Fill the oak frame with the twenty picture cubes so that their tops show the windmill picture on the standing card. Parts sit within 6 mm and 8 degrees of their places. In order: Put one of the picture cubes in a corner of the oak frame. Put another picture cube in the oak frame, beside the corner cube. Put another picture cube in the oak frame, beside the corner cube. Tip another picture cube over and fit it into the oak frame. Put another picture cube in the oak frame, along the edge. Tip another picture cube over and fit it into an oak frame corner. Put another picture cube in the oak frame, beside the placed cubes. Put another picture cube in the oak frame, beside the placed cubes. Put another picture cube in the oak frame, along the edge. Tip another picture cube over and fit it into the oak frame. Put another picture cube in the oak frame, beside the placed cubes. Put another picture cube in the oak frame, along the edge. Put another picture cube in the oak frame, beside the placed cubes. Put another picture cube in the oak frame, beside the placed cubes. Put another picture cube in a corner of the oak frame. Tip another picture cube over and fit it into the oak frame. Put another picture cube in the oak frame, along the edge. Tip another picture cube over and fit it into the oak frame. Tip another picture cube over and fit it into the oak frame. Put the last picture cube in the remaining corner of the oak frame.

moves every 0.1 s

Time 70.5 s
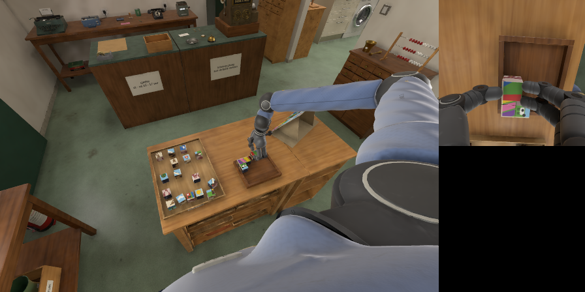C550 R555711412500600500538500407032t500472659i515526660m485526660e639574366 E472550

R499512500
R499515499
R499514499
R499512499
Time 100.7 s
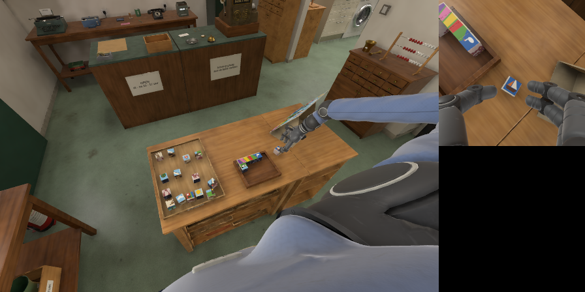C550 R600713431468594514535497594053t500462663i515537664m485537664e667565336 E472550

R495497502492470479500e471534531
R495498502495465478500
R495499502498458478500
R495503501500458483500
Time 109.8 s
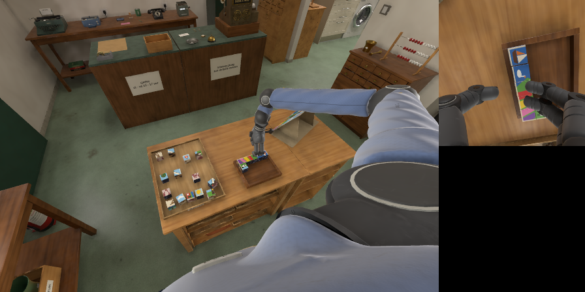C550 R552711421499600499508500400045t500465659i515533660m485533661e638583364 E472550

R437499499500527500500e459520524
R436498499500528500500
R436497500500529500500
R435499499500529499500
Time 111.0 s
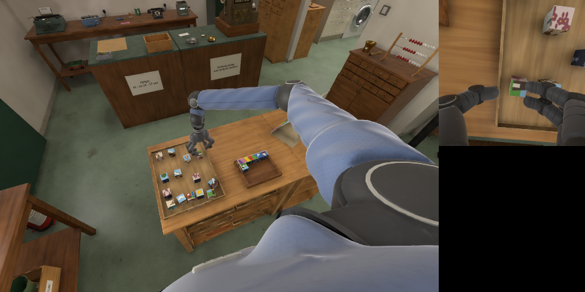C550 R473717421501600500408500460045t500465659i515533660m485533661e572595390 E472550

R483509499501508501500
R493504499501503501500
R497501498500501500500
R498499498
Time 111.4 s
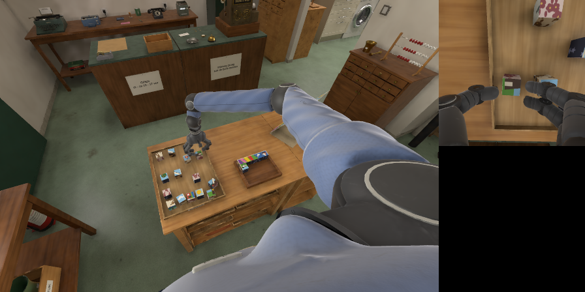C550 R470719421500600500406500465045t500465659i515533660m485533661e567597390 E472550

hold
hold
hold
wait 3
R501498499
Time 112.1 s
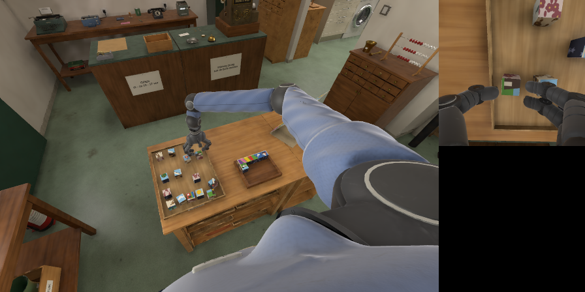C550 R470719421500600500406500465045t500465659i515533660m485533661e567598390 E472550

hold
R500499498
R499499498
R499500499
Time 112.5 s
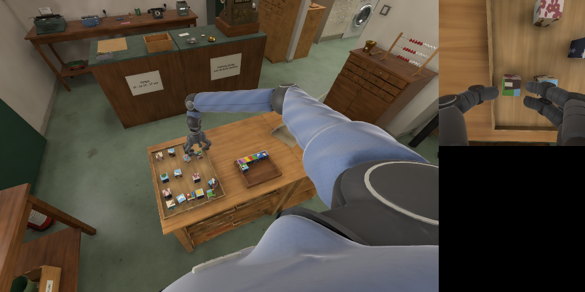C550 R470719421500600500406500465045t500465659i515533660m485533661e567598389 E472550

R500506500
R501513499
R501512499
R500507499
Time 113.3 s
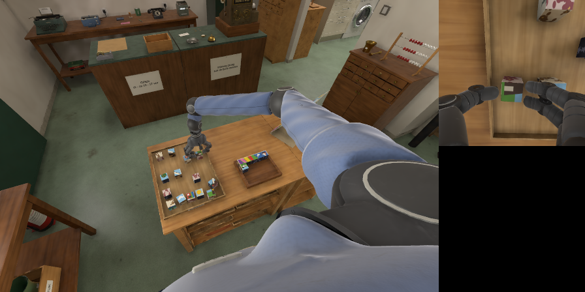C550 R470725422500600500406500465045t500466659i515533660m485533661e566600389 E472550

Rt500510500i500488500m500488500
Rt500507500
Rt500499500i500499500m500498500
Rt500502498i500499498m500498498
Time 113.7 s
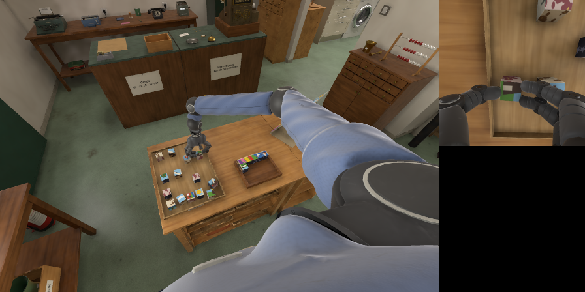C550 R470725422500600500406500465033t500470659i515525661m485525661e566600389 E472550

Rt500503497i500499498
Rt500505498i500498499m500497498
Rt500504499m500497499
R500496499
R500492499
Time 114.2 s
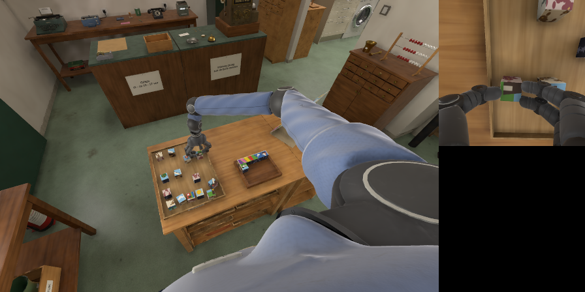C550 R470724422500600500406500465032t500471659i515525660m485525660e566600389 E472550

R500483498i500497499
R501473498t500505498i500496499m500496499e506484505
R507469497500496500500e510472509
R515471494500490500500t500506498i500495499m500495499e517471508
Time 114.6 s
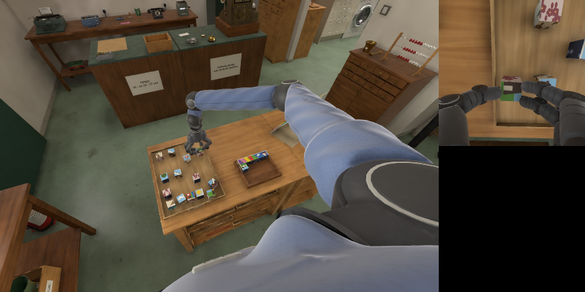C550 R471717421500600500406500465032t500471659i515525660m485525660e570593391 E472550

R528478490500484500500
R539487487500478500500t500507497i500494498m500494498
R549495485499472499500
R554498483499468499500
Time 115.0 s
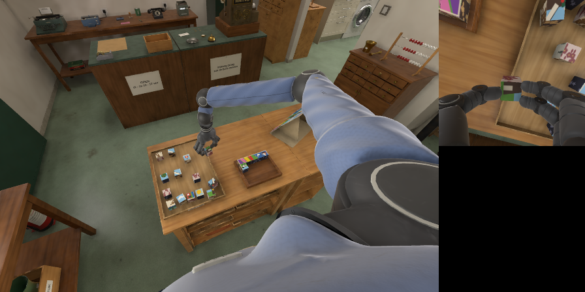C550 R488709416500600501424501435032t500471659i515525661m485525661e587585390 E472550

R557498482500467500500
R558498482500467500500e552484485
R557498482499467500500e550487482
R557499482499467499500e551492478
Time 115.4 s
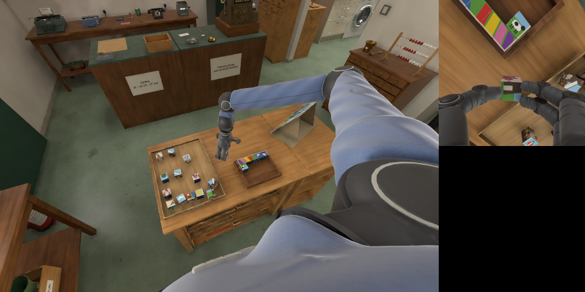C550 R514709409500600501467501406032t500471659i515525661m485525661e610579383 E472550

R557500482500467499500e549490477
R557499482500467500500
R552498484499470500500
R544498486500475500500
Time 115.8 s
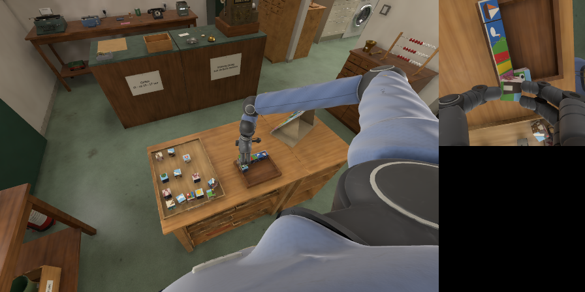C550 R538709402500600500516500401032t500471659i515525661m485525661e631573373 E472550

R533500489500480500500
R523502492500487499500
R512501495500493499500
R504500498
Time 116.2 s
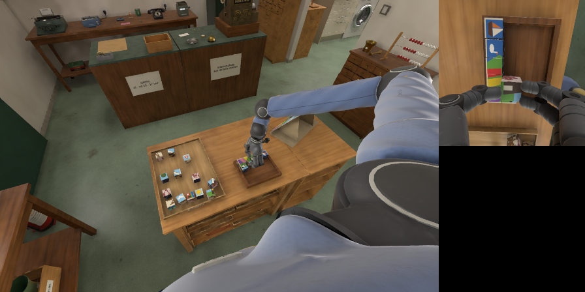C550 R549710399500600501537500407032t500471659i515525661m485525661e639570367 E472550

R501500499
hold
R499498499500500500500
hold
hold
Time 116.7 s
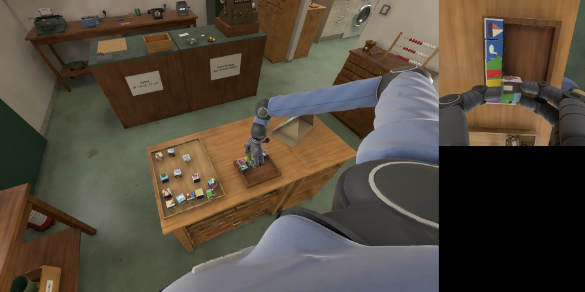C550 R549710399500600500537500407032t500471659i515525661m485525661e639571367 E472550

hold
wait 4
R499502499
R500506500
R500512499
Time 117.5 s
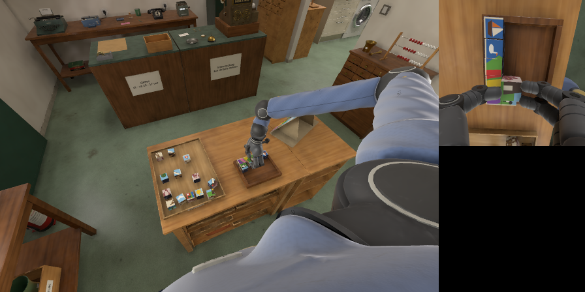C550 R550712399500600500537500407032t500471659i515525661m485525661e638571367 E472550

R500515499
R499515499
R499513498500500500500
R499509499
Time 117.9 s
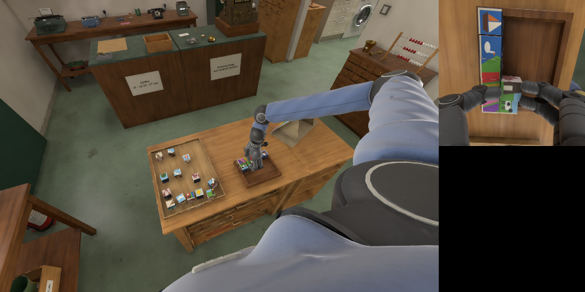C550 R549719399500600500538500407032t500471659i515525661m485525661e636575368 E472550

R499505500
R497502499
R497500499e496499503
hold
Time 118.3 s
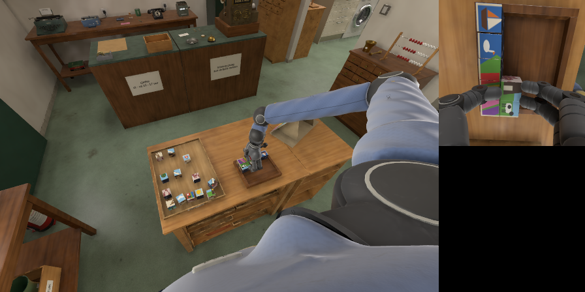C550 R549721400500600500537500407032t500471659i515525661m485525661e635575369 E472550

hold
R498499499
hold
Rt500506498i500495498m500495498
Rt500502499i500498499m500498499
Rt500499500i500501500m500501500
Rt500497500i500502500m500502500
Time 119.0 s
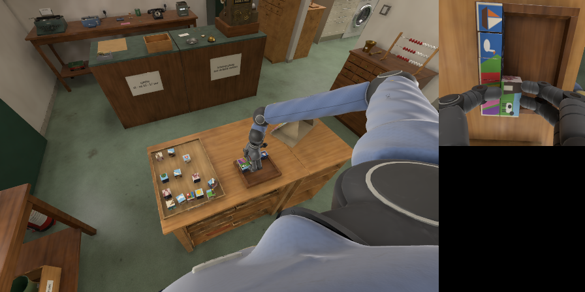C550 R549721400500600500537500407032t500471659i515525661m485525661e635575369 E472550

Rt500496500i500504500m500504500
Rt500494501i500505500m500505500
Rt500493501i500506500m500506500
R500499499m500504499
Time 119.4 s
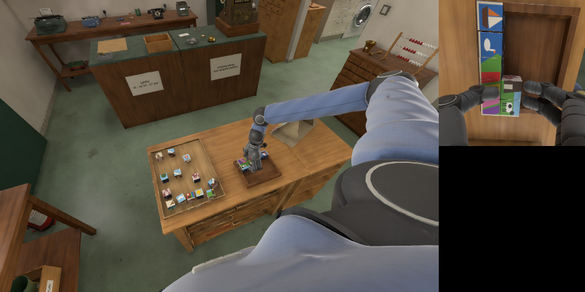C550 R548721399500600500537500407043t500466658i515531661m485531661e635575369 E472550

Rt500495501
Ri500501499
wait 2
R499498499t500499501
R499494499
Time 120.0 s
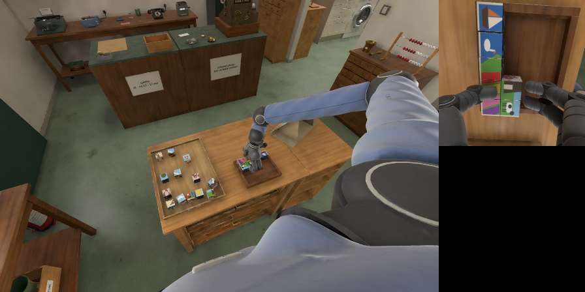C550 R548721400500600500537500407047t500463659i515533660m485532660e635575369 E472550

R499489498
R498481497t500503500
R495477495t500503499
R486482488t500503499
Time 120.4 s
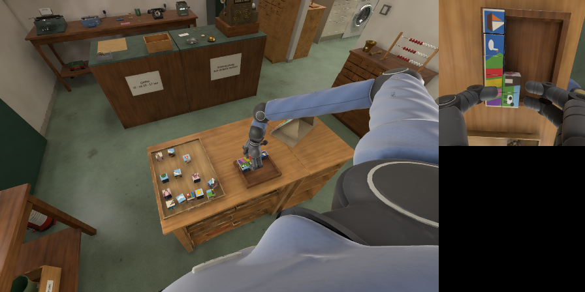C550 R547714399500600500537500407046t500464659i515533660m485532660e636573368 E472550

R477490480
R466495473
R457498467e473512516
R451499463500499500500e467513519
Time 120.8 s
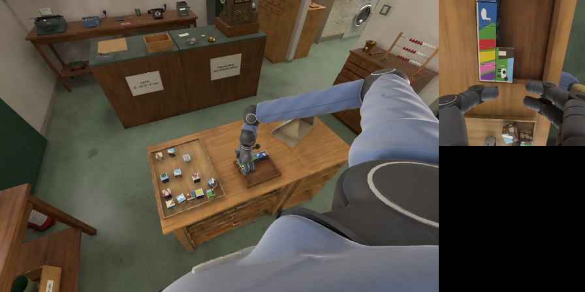C550 R533712388500600500537500407045t500466658i515533660m485532660e628576373 E472550

R449499461e463515519
R450499460e459518518
R451500460e457519517
R451504460e453521516
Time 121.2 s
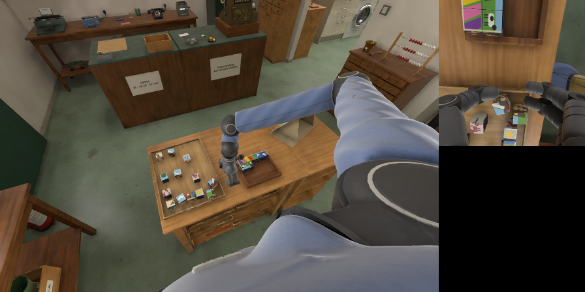C550 R511712371500600501538501408044t500466658i515533660m485532660e610583382 E472550

R454508463e452522513
R461511469e458520509
R470513476e467519504
R481511484500499500500
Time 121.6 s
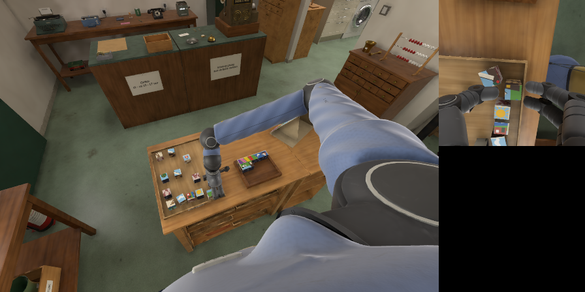C550 R494717357500600500538500408044t500466658i515533660m485532660e591593387 E472550

R491506491
R496502496
hold
R499499499
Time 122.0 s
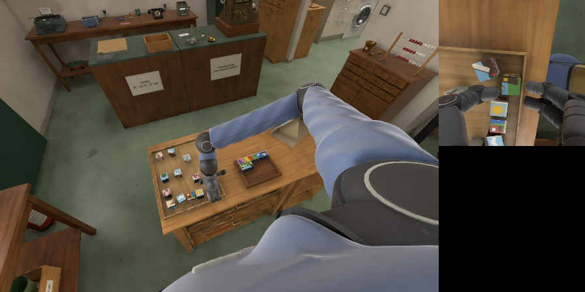C550 R491719355500600500539500408044t500466658i515533660m485532660e587595387 E472550

hold
hold
R500499499
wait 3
R501499498
hold
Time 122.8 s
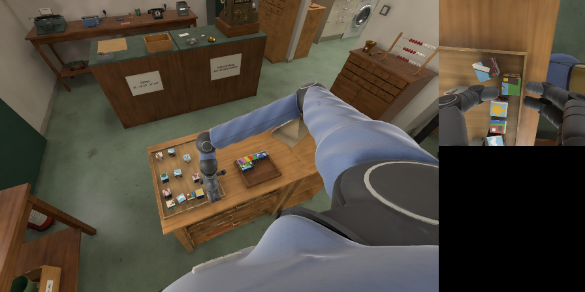C550 R492719355500600500539500408044t500466658i515533660m485532660e588595387 E472550

R500499499
hold
hold
R499506500
R499513500
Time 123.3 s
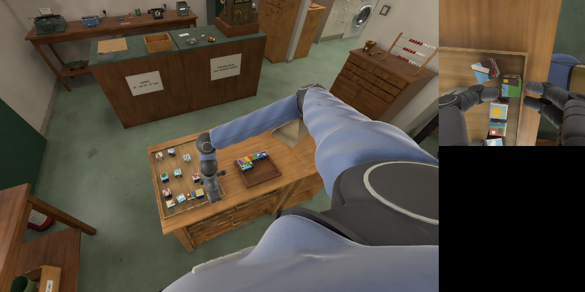C550 R492722355500600500539500408044t500466658i515533660m485532660e588596387 E472550

R500511499
R500506499
R500503499
hold
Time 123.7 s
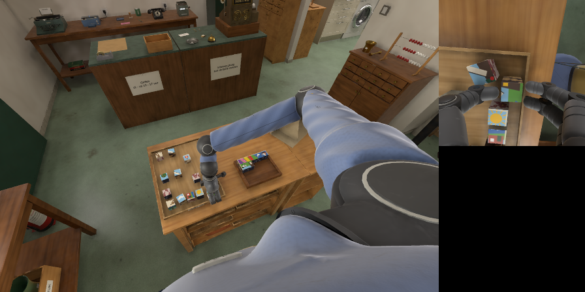C550 R492725356500600500539500408044t500466658i515533660m485532660e587598386 E472550

hold
hold
Rt500510500i500492500m500492500
Rt500512500i500488500m500488500
Rt500502500i500499500m500499500
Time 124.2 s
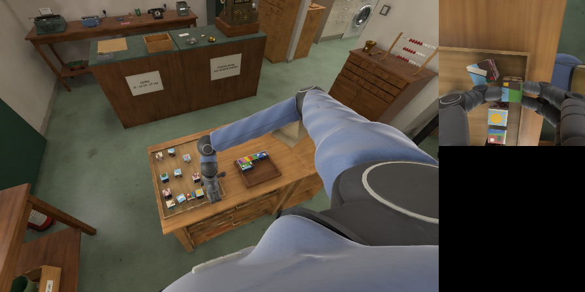C550 R492725356500600500539500408033t500472659i515527661m485527661e588598386 E472550

Rt500500499i500501499m500500499
Rt500501498
Rt500503499i500498499m500498499
hold
hold
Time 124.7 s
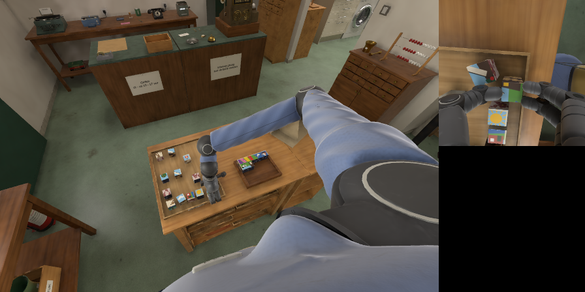C550 R492725356500600500539500408033t500472658i515527659m485527660e588598386 E472550

hold
hold
R499496498
R499491498
R500482499t500503499m500498500
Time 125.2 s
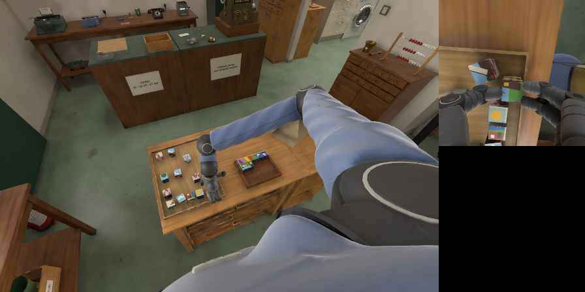C550 R492722355500600500539500408032t500472658i515527659m485527660e588597386 E472550

R500473500500501500500i500498500
R503469502500506500500t500504498m500497499
R508472505500512500500t500504498i500496499m500496498
R515481509499521500500t500505498m500495498e522485498
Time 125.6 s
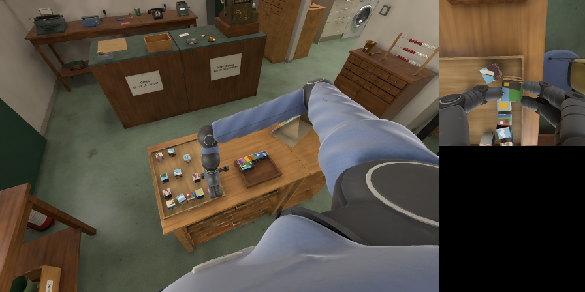C550 R495710357499600500526500403032t500473658i515527660m485527660e592591387 E472550

R522490515500530500500i500495498e529488494
R527496519500536500500t500506498m500494498e535491490
R530498521500541500500
R532498522500543500500
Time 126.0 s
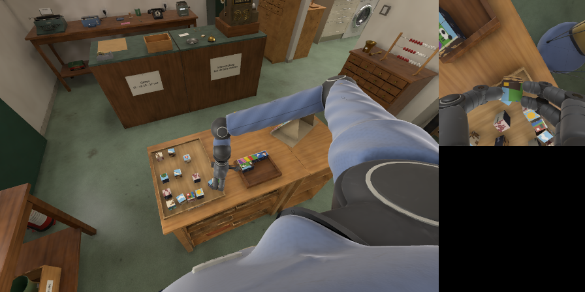C550 R507709367500600500468500405032t500473659i515527660m485527660e606587383 E472550

R532499521500543500500
R532499522500544500500
R532499522500543500500e531489486
R532498522500543500500
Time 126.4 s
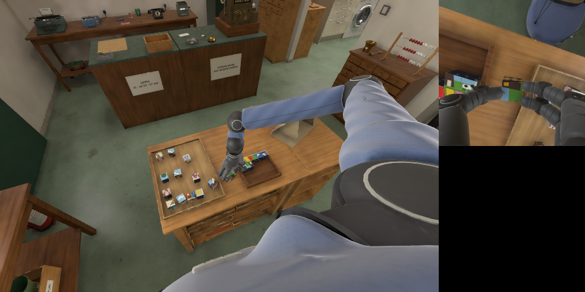C550 R521709377500600500415500447032t500473659i515527660m485527660e620583377 E472550

R531498522500542500500
R532498522500543500500
R533498522500544500500
R533498522501544500500
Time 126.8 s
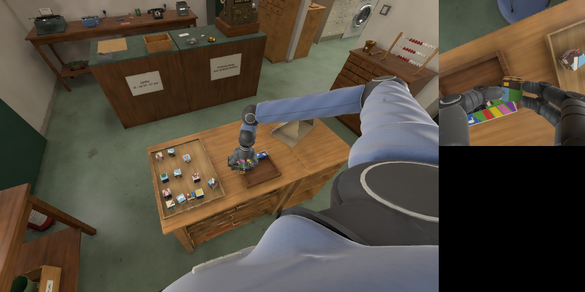C550 R536709388500600500401500512032t500473659i515527660m485527660e632580370 E472550

R532499521501543500500e521489487
R532498522500543500500
R531497523500544500500
R530499520500541500500
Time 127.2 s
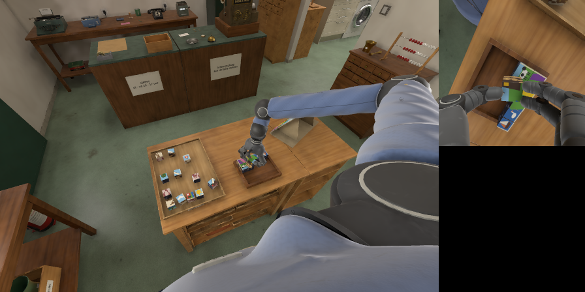C550 R550709398500600500430500571032t500473659i515527660m485527660e641576364 E472550

R526499517501535500500
R520499513501527500500
R514500508500518500500
R507500505500510500500
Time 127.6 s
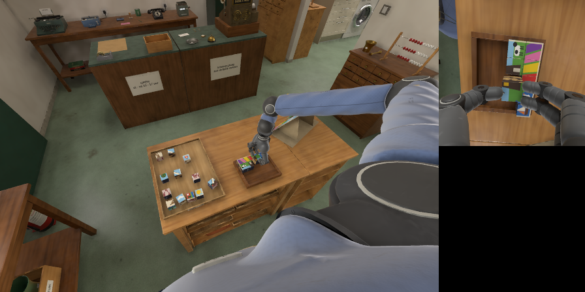C550 R558710403500600500460500592032t500473659i515527660m485527660e645574361 E472550

R502500501501504500500
R500500499
hold
R499499499500500500500
hold
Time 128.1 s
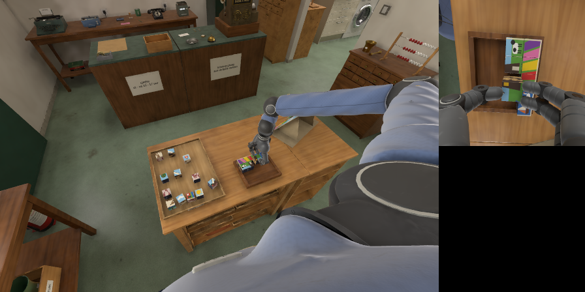C550 R558710404500600500462500593032t500473659i515527660m485527660e645575360 E472550

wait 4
R499498498
hold
hold
hold
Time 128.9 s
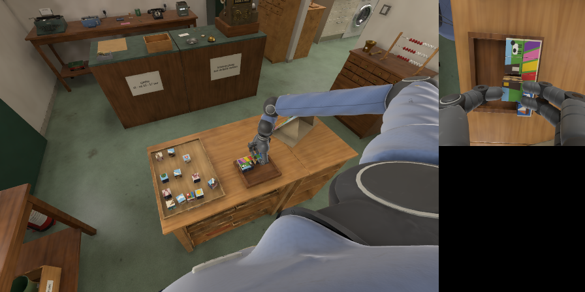C550 R558710404500600500462500593032t500473659i515527660m485527660e645575360 E472550

R499502497500501499500
R499506495500502499500
R500511496
R500515498
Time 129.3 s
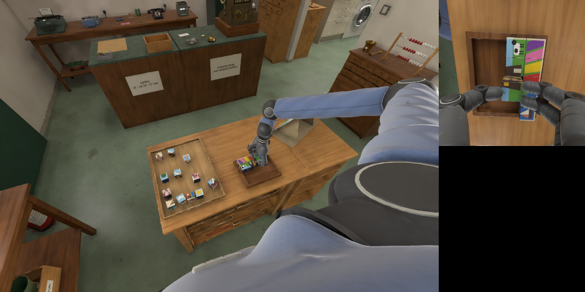C550 R558715403501600500464500593032t500473659i515527660m485527660e644576361 E472550

R500515499e495505503
R500513498
R498509499501500500500
R497505499
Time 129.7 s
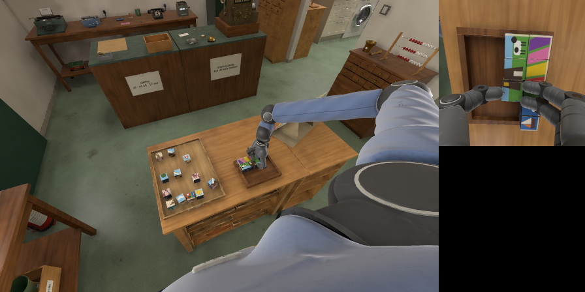C550 R558721403501600500464500593032t500473659i515527660m485527660e642579362 E472550

R497501499
R498499500
R498499500
hold
Rt500507496m500495499
hold
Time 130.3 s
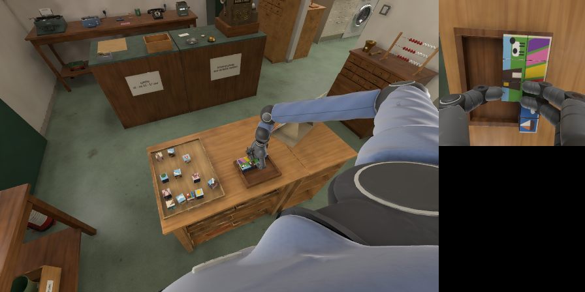C550 R557721403501600501464500593032t500473659i515527660m485527660e641579362 E472550

Rt500505497i500497499m500497499
Rt500502500i500499500m500499500
Rt500499500i500501500m500501500
Rt500497500i500502500m500502500
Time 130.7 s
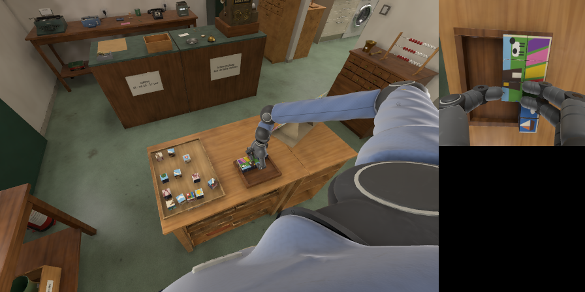C550 R557721403501600501464500593032t500472659i515527660m485527660e641579362 E472550

Rt500496500i500504500m500504500
Rt500495500i500505500m500505500
Ri500505500m500505500
Ri500505500m500505500
